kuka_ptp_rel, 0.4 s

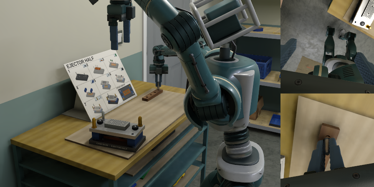R joints 99 71 -115 46 -76 80 -131, 426 -666 63, 0 0 -100, -97 -25 -1, 10. L joints -15 147 54 79 145 -115 38, 348 230 496, 0 0 -100, 0 -100 0, 110. Torso joints 413. Base. Camera -13 1266 713, 26 -91 -34, -96 -27 0

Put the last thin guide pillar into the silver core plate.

R: PTP_REL {A1 11.36, A2 5.32, A3 2.61, A4 14.77, A5 -8.31, A6 9.78, A7 7.76}
R: GRIP(0.3)
L: PTP_REL {A1 -0.03, A2 0.05, A3 0.00, A4 -0.04, A5 0.01, A6 0.00, A7 0.00}
